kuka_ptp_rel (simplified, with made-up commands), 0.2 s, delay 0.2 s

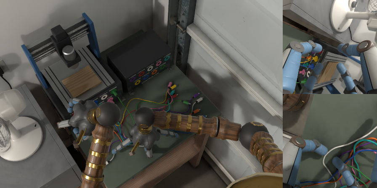R joints 45 45 -88 95 45 -94 67, 644 -151 832, 0 1 -100, 94 -35 0, 24, tips 0 -21 161, 145 0 158, 0 23 161, -145 0 158. L joints 10 42 -50 98 -5 -108 -67, 810 72 1089, 58 31 -76, 6 91 41, 61, tips 0 41 179, 41 0 179, 0 -40 178, -40 0 178. Torso joints 450. Base. Camera 157 167 2301, 42 -27 -87, -58 -81 -3

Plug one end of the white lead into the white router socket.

R: PTP_REL {A1 0.05, A2 -0.45, A3 -0.30, A4 -0.69, A5 -0.49, A6 0.68, A7 -0.35}
R: GRIP(15.8)
R: SET_thumb({thumb_x 0.0, thumb_y 1.7, thumb_z -1.2})
R: SET_index({index_x -0.6, index_y 0.0, index_z -0.6})
R: SET_middle({middle_x 0.0, middle_y -2.7, middle_z -1.8})
R: SET_ring({ring_x 1.6, ring_y 0.0, ring_z 0.8})
L: GRIP(60.9)
